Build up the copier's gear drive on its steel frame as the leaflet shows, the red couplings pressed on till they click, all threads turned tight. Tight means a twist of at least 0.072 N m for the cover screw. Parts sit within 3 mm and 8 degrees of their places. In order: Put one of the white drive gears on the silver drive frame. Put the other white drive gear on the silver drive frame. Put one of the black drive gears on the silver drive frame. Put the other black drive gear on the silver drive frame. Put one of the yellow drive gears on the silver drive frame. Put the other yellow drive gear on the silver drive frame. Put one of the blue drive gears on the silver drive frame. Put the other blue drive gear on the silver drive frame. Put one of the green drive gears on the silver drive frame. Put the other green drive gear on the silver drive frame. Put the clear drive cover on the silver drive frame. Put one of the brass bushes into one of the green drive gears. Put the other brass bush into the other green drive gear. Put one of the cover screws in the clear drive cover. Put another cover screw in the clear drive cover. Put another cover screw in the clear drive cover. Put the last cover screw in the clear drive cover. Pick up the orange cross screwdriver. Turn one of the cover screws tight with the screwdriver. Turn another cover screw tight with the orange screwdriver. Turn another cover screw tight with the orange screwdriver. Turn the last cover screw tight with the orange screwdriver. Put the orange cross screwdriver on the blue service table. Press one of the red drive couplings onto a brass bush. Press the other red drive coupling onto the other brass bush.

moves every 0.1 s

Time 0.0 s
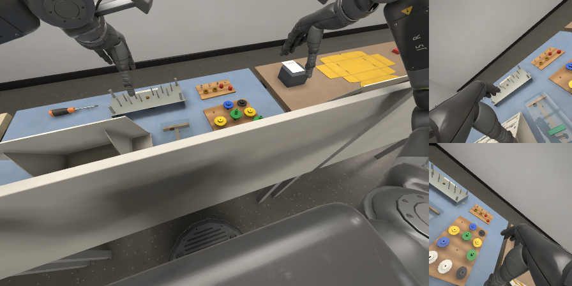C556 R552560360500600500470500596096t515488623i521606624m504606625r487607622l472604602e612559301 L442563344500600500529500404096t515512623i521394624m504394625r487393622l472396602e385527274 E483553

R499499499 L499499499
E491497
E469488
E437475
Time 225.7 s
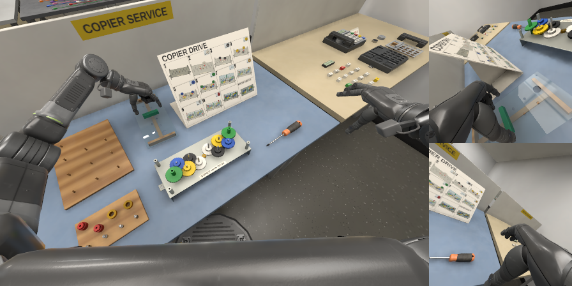C557 R594590335497591542493458590096t515488623i521606624m504606625r487607622l472604602e625582224 L424624375501600498410500456057t515503625i515404626m506457574r490460566l479461559e389581293 E498555

L491509511502496501500
L497506504
L500504500
L500502500e499498500
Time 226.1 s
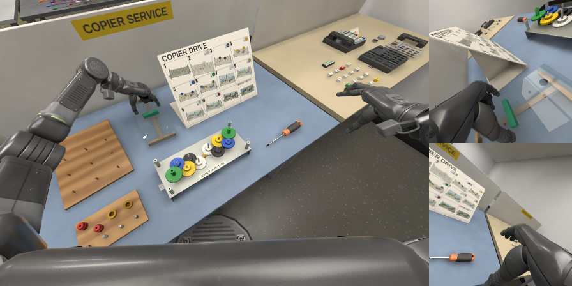C557 R594590335497591542493458590096t515488623i521606624m504606625r487607622l472604602e625582224 L422628378500600500412500452057t515503625i515404626m506457574r490460566l479461559e390582294 E498555

hold
L499499500
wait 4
L500499499
hold
hold
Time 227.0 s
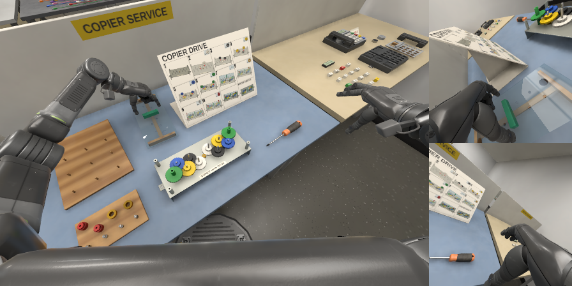C557 R594590335497591542493458590096t515488623i521606624m504606625r487607622l472604602e625582224 L422628378500600500412500452057t515503625i515404626m506457574r490460566l479461559e390581294 E498555

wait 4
L501505500500499500500
L501511500
L501514500
L500512500
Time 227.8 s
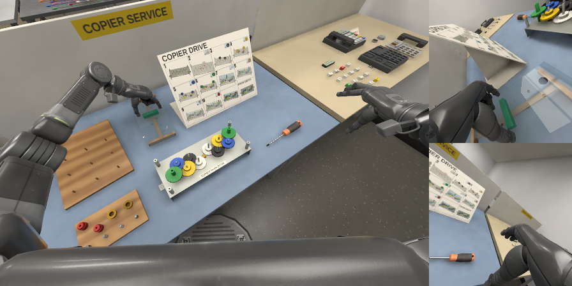C557 R594590335497591542493458590096t515488623i521606624m504606625r487607622l472604602e625582224 L423631378500600500412500452057t515503625i515404626m506457574r490460566l479461559e391583293 E498555

L500509500
L499507499
hold
L500502499
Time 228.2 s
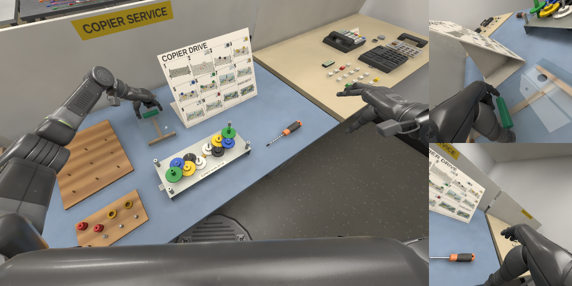C557 R594590335497591542493458590096t515488623i521606624m504606625r487607622l472604602e625582224 L423635378500600500412500452057t515503625i515404626m506457574r490460566l479461559e391584293 E498555

L500500500
Lt500496500i500504500
hold
Lt500496500i500503500
Lt499496500i500503500
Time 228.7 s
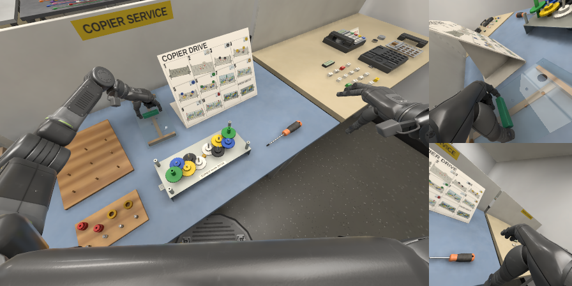C557 R594590335497591542493458590096t515488623i521606624m504606625r487607622l472604602e625582224 L423635378500600500412500452050t515498625i515409626m506457574r490460566l479461559e391584293 E498555

Lt499496500i500503500
Lt500496500i500503500
Lt500496500i500503500
Lt500501500i500503500
Lt500501500i500499500
Lt500495500i500504500
Lt501488500i501510500m500500497r500500497l501500498
Lt501485500i501514500
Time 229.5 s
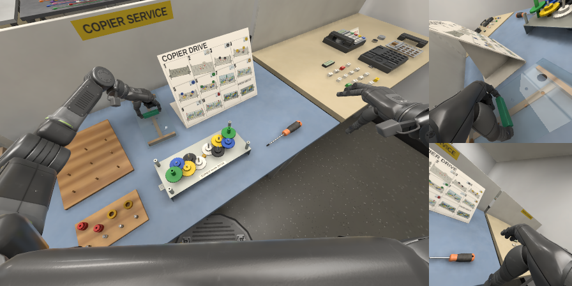C557 R594590335497591542493458590096t515488623i521606624m504606625r487607622l472604602e625582224 L423635378500600500412500452044t515494625i515413626m506457573r490460565l479461559e391584293 E498555

Lm500500497r500500497l501500497
Lt501485499i501515499m500500497r500500497
Lm500500497r500500497l501500497
Lm500500497r500500497
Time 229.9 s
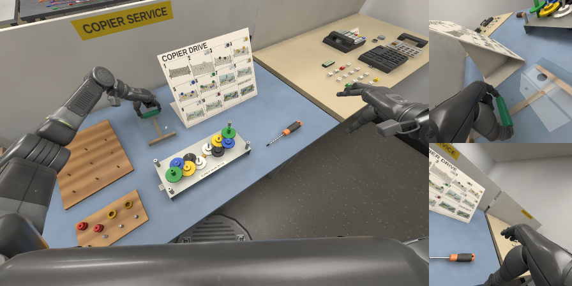C557 R594590335497591542493458590096t515488623i521606624m504606625r487607622l472604602e625582224 L423635378500600500412500452043t515493625i515413625m506456568r490460561l480461555e391584293 E498555

Lt500485499m500500497r500500497l500500498
L499498500
L499493500m500500497r500499498l500499498
L500487499
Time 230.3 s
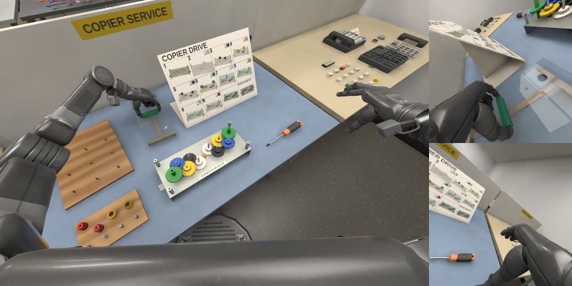C557 R594590335497591542493458590096t515488623i521606624m504606625r487607622l472604602e625582224 L423634378500600500412500452043t515493624i515413625m507456565r491460558l479460553e391584293 E498555

L500476498
L501469494m500499498r499499499l500499499
L505466483
L510469470500502499500
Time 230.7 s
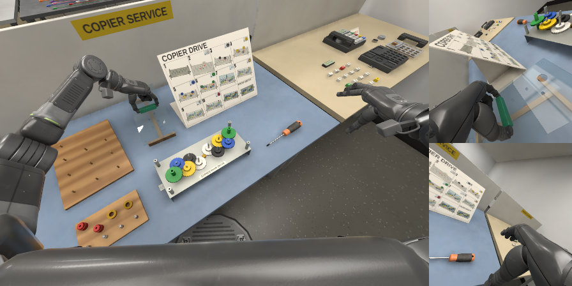C557 R594590335497591542493458590096t515488623i521606624m504606625r487607622l472604602e625582224 L424622374500600500412500452044t515493624i515413625m507455563r490459557l479459552e387581291 E498555

L513473460500503499500r500499499l500499499e473495475
L516475454500503500500e473493473
L517475451499503500500e475492473
L517476451499504499500e478492474
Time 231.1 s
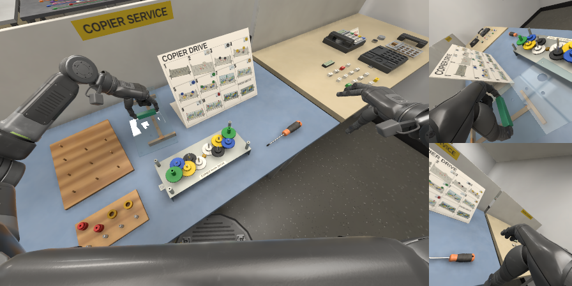C557 R594590335497591542493458590096t515488623i521606624m504606625r487607622l472604602e625582224 L431612355500600500410500456044t515493624i515413625m507455563r490458556l478458551e376579281 E498555

L514480451499504499500
L513484450499505499500
L511491450499506500500
L511496453500507500500
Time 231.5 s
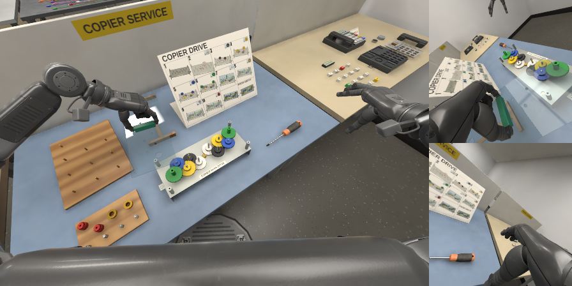C557 R594590335497591542493458590096t515488623i521606624m504606625r487607622l472604602e625582224 L436607335500600500407500463044t515493624i515413625m507455563r490458556l478458551e368575270 E498555

L516499463500512499500
L522499475499517499500
L527499486499519500500
L529499490499520500500
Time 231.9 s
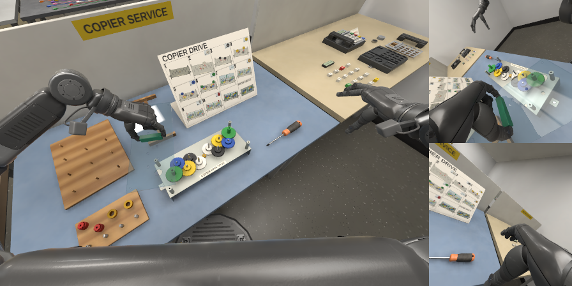C557 R595590335497591542493458590096t515488623i521606624m504606625r487607622l472604602e625582224 L445607325500600500401500485044t515493624i515413625m507455563r490458556l478458551e368576269 E498555

L530499491500520500500
L529499490500520499500
L529499489500519499500
L529499490500519500500
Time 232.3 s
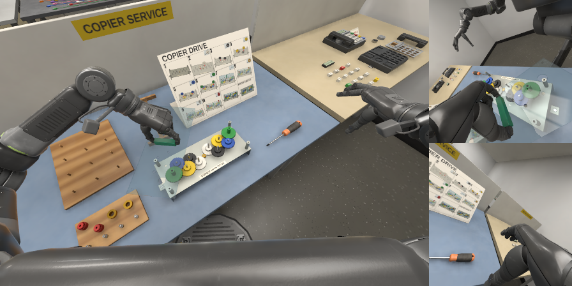C557 R594590335497591542493458590096t515488623i521606624m504606625r487607622l472604602e625582224 L457607321500600500401500513044t515493624i515413625m507455563r490458556l478458551e376581279 E498555

L529498491500519500500
L528498492500520500500t502485499r500499499
L526499494500519500500
L524499496500519500500e525500524
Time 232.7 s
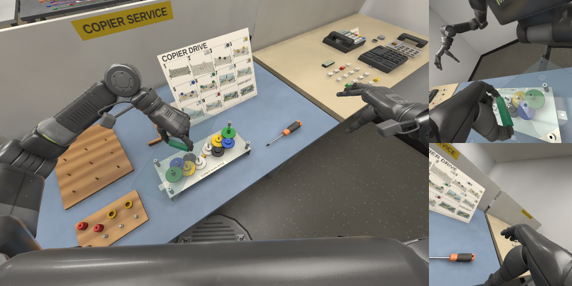C557 R594590335497591542493458590096t515488623i521606624m504606625r487607622l472604602e625582224 L468607318500600500408500539044t516493624i515413625m507455563r490457556l478458551e386583289 E498555

L521499499500519499500
L519498502500519499500
L518499504500519500500
L518498504500519500500
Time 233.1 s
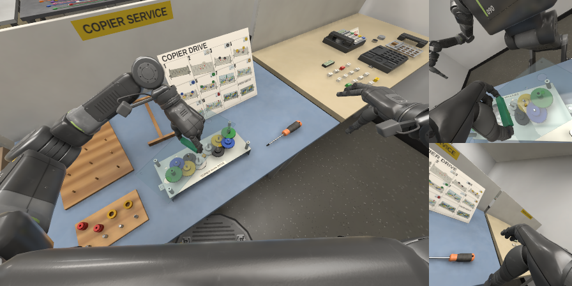C557 R594590335497591542493458590096t515488623i521606624m504606625r487607622l472604602e625582224 L477607318500600500422500563044t516493624i515413625m507455563r490457555l478458551e396583298 E498555

L518499504500520500500
L517498504500519500500
L514499503500516500500
L511498503500513500500
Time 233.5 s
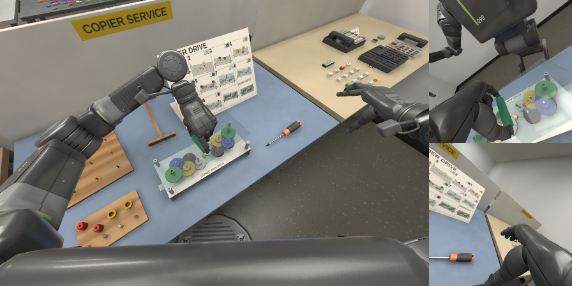C557 R594590335497591542493458590096t515488623i521606624m504606625r487607622l472604602e624582224 L484607320500600500440500580044t516493624i515413625m507455563r490457555l478458551e408582305 E498555

L506499502500508500500
L503499501501505500500t500485500
L501501500
L500503500
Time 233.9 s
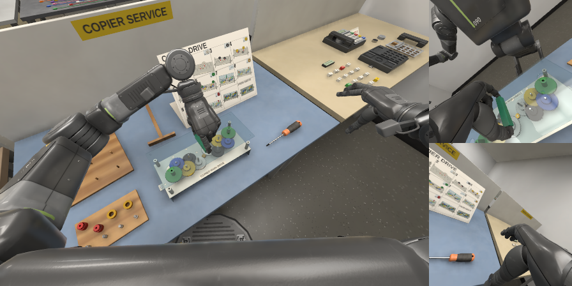C557 R594590335497591542493458590096t515488623i521606624m504606625r487607622l472604602e624582224 L485608320500600501446500584044t516493625i515414625m507455563r490457555l478458551e412581306 E498555

L499507499
L499510499
L499512499
L499511500
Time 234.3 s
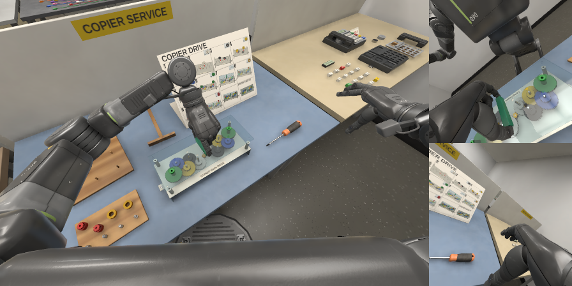C557 R594590335497591542493458590096t515488623i521606624m504606625r487607622l472604602e624582224 L485612320500600500446500584044t515493625i515414625m507455563r490457555l478458551e412584305 E498555

L499507500
L499504500
hold
hold
